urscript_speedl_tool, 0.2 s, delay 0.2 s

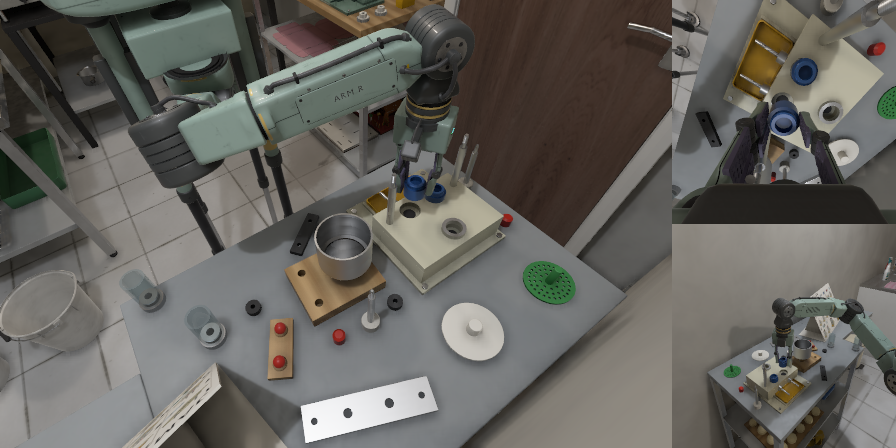R 117 469 461, 1 100 0, 91 -1 -42, 38. Base. Camera 609, -4 78 62, 100 6 0

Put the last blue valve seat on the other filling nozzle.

speedl(in_tool([-0.001, 0.002, 0.013, -0.01, 0.01, 0.04]), a=5)
rq_move(255)
set_base([0.000, 0.000, 0.00])
